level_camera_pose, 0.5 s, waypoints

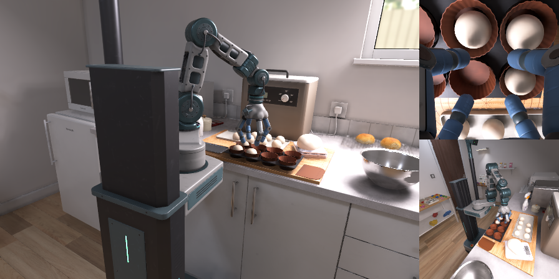R 196 345 1085, 0 100 -1, -23 0 97, 66, tips 0 -43 157, 42 0 157, 0 42 157, -42 0 157. Base. Camera 1281, 1 31 95, 100 -2 0
R549586521500600499477500597066t500500500i500500500m500500500r500500500 B500500500

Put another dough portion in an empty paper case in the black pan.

R553587563500600500477500597068t500499500i501500500m500501500r498500500
